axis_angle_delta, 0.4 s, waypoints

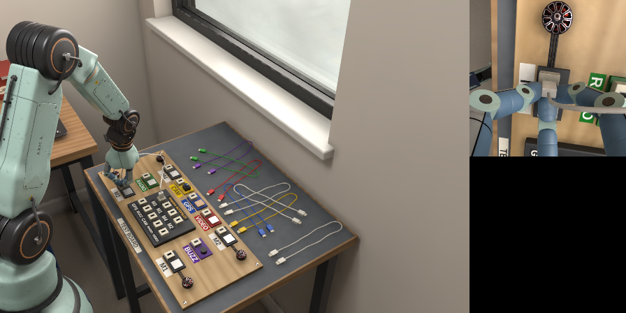R 354 133 44, -2 16 -99, 71 -69 -13, 2, tips 0 -13 146, 9 9 145, -1 0 140. Base. Camera -279 -744 934, 64 46 -61, 58 -81 0

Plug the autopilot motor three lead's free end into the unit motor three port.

position: -0.1 0.1 -0.6; rotation: -0.42 -0.91 0.01 6.9; gripper: 0.0; thumb: 0.0 1.3 -0.7; index: -1.5 -1.2 -1.0; middle: 0.6 -0.3 -0.4
base: 0.0 0.0 0.0
